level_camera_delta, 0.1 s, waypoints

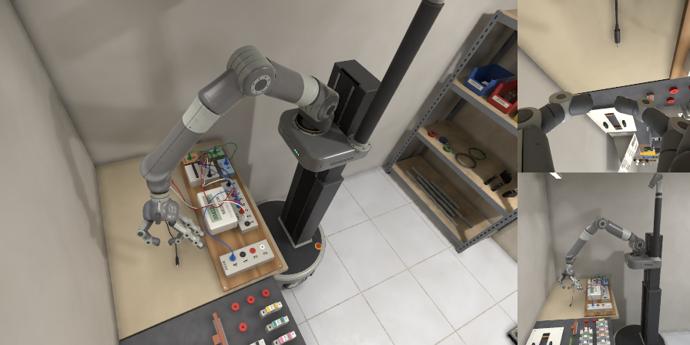R -221 927 432, 4 89 -45, 100 0 8, 25, tips 0 -25 158, 30 125 157, 0 23 160, -30 125 157. Base. Camera 1952, 8 76 64, 99 -11 0

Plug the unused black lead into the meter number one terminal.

R519585505498514479501t500499499i500500499m500501500r500500500 B500500500
